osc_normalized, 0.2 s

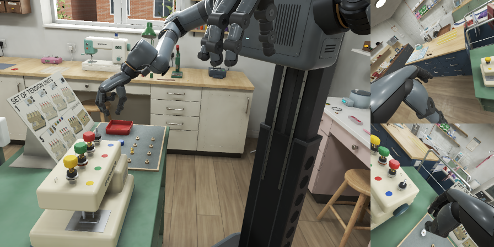R 482 -323 243, 1 0 -100, 93 -37 1, 19, tips 17 30 123, 25 64 124, 6 66 124, -13 40 67. L 549 258 542, 0 0 -100, -100 0 0, 96, tips 17 13 122, 29 -106 123, 6 -107 125, -18 -107 121. Camera 857 515 597, -59 -70 -40, -78 62 6

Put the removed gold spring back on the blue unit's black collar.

[-0.168, -0.108, -0.206, 0.000, 0.000, 0.000, 0.59, 0.000, 0.000, 0.000, 0.000, 0.000, 0.000, 0.000, 0.000, 0.000, 0.000, 0.000, 0.000, 0.000, 0.000, 0.000, 0.000, 0.000, 0.000, -1.00, 0.000, 0.000, 0.000, 0.000, 0.000, 0.000, 0.000, 0.000, 0.000, 0.000, 0.000, 0.000]
